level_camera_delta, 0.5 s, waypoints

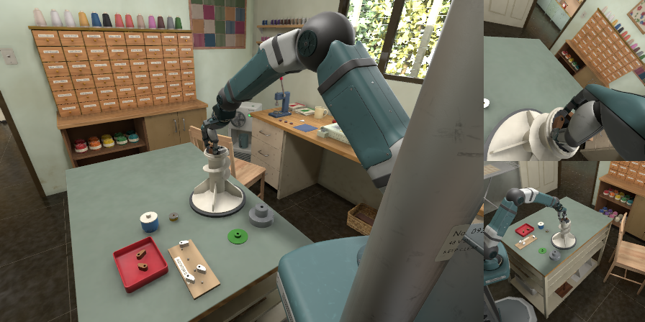R -107 384 826, 4 100 2, -62 1 78, 15, tips 15 25 124, 15 67 126, 7 44 70. Base. Camera 635, 1 46 89, 100 -2 0

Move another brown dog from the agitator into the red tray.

R499431499500500500485t500503499i500497499m500500500 B500500500
